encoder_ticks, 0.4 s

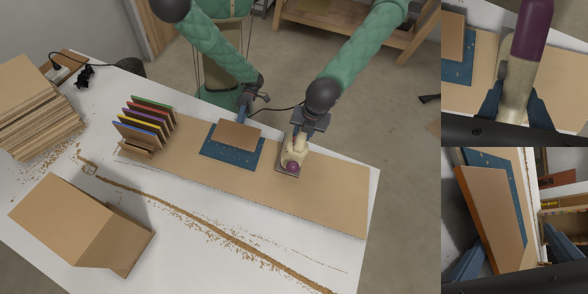R joints 101 -4 -142 108 41 -99 -115, 733 30 857, 86 -40 -31, 29 -13 95, 84. L joints 96 38 -104 85 -85 80 -159, 900 222 992, 0 0 -100, 43 90 0, 34. Torso joints 706. Base. Camera 1306 -76 1669, -49 1 -87, 8 100 -3
3200,2001,434,3275,2513,926,734,84,3137,2480,870,3016,1077,2961,239,34,706,0,0,2048

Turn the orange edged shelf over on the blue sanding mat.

3200,1994,441,3285,2521,911,739,90,3139,2480,871,3017,1079,2965,237,24,707,0,0,2048
